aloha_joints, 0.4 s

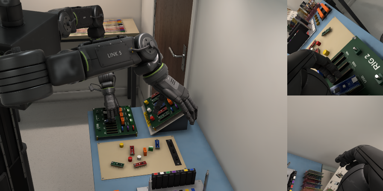R joints 122 34 -112 104 79 -67 73, 560 -100 502, 0 0 -100, 100 0 0, 81, tips 13 -10 103, 18 89 104, 3 90 105, -11 90 102, -24 88 86. L joints 13 83 -90 90 25 26 5, 200 416 50, 9 2 -100, -47 88 -2, 27, tips 12 -19 104, 20 -59 105, 5 -59 105, -8 -34 55, -18 -33 49. Torso joints 922. Base. Camera 640 -829 1020, -19 82 -54, 97 24 3
[0.218, 1.441, -1.574, 1.570, 0.432, 0.454, 0.081, 0.33, 0.012, -0.019, 0.104, 0.020, -0.059, 0.105, 0.005, -0.059, 0.105, -0.008, -0.034, 0.055, -0.018, -0.033, 0.049, 2.128, 0.593, -1.958, 1.813, 1.382, -1.169, 1.273, 1.00, 0.013, -0.010, 0.103, 0.018, 0.089, 0.104, 0.003, 0.090, 0.105, -0.011, 0.090, 0.102, -0.024, 0.088, 0.086, 0.922, 0.000, 0.000, 0.000]

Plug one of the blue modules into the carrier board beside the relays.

[-0.005, 1.485, -1.444, 1.772, 1.635, 0.502, -0.562, 0.34, 0.012, -0.019, 0.104, 0.020, -0.059, 0.105, 0.005, -0.060, 0.105, -0.008, -0.034, 0.055, -0.018, -0.032, 0.050, 2.128, 0.593, -1.958, 1.813, 1.382, -1.169, 1.273, 1.00, 0.013, -0.010, 0.103, 0.018, 0.089, 0.104, 0.003, 0.090, 0.105, -0.011, 0.090, 0.102, -0.024, 0.088, 0.086, 0.922, 0.000, 0.000, 0.000]
